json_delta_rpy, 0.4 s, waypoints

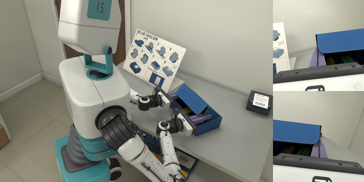R 575 -105 110, 100 -2 -5, -2 -100 -3, 2. L 576 105 110, 100 2 -5, 2 -100 2, 2. Base. Camera -132 -753 951, 34 72 -61, 91 -42 1

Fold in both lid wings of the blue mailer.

{"right": {"position": {"x": -2.2, "y": -1.1, "z": -2.8}, "rotation": {"roll": 0.1, "pitch": -1.0, "yaw": 0.0}, "grip": 0.00}, "left": {"position": {"x": -1.6, "y": -0.3, "z": -3.8}, "rotation": {"roll": 0.1, "pitch": -0.6, "yaw": 0.2}, "grip": 0.20}}
